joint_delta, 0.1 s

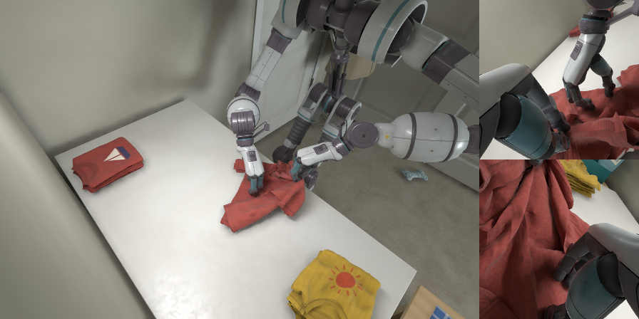R joints 39 13 -39 108 35 -79 -16, 568 108 22, 0 0 -100, 45 89 0, 38, tips 21 29 154, 30 87 154, 6 87 155. L joints 39 82 -48 139 31 -39 46, 486 247 139, 15 -10 -98, -86 47 -18, 0, tips 21 -46 154, 30 -64 155, 6 -61 154. Torso joints 509. Base. Camera 1062 527 841, -48 -49 -73, -75 66 5

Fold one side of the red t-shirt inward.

R500500499498499499500501t500500500i500500500m500500500 L501516503502509511501500t501489497i499509497m500502499 B500500500
